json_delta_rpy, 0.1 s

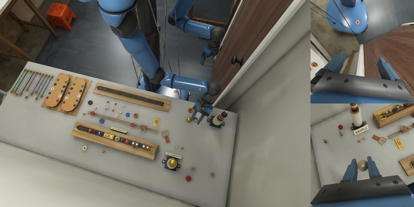R 510 -108 964, 22 -55 -81, -93 -38 0, 32. L 236 238 956, 0 0 -100, 0 100 0, 94. Base. Camera 607 -420 1953, -30 18 -94, 59 80 -4

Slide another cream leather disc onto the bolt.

{"right": {"position": {"x": 10.3, "y": 18.0, "z": 14.4}, "rotation": {"roll": 0.1, "pitch": 0.1, "yaw": 4.0}, "grip": 0.25}}
